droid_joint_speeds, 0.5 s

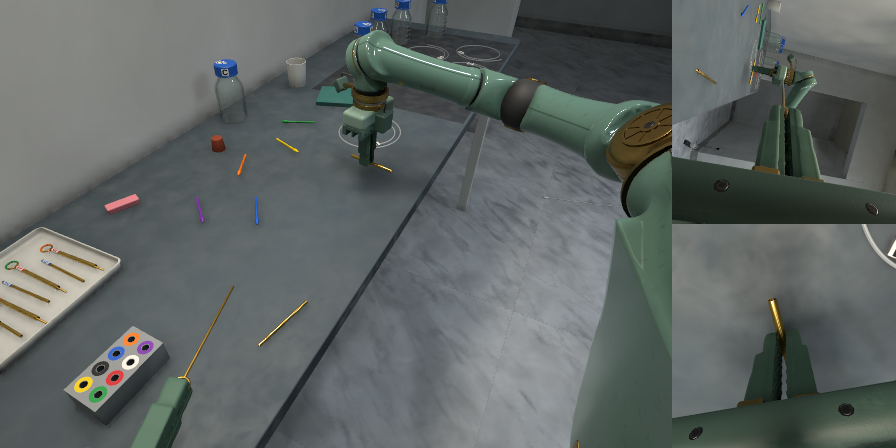R joints 61 67 -30 89 123 -134 -96, 513 -504 37, 0 -1 -100, -41 -91 1, 6. L joints 69 43 -54 86 -49 62 -9, 597 95 129, 8 -100 -1, 1 -1 100, 2. Torso joints 177. Camera 403 254 517, 17 -74 -66, -97 -23 0

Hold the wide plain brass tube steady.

[0.82, -0.17, -0.71, 0.20, 0.50, -0.30, 1.47, 1.00, 0.00, 0.00, 0.00, 0.00, 0.00, 0.00, 0.00, 1.00, 0.000]
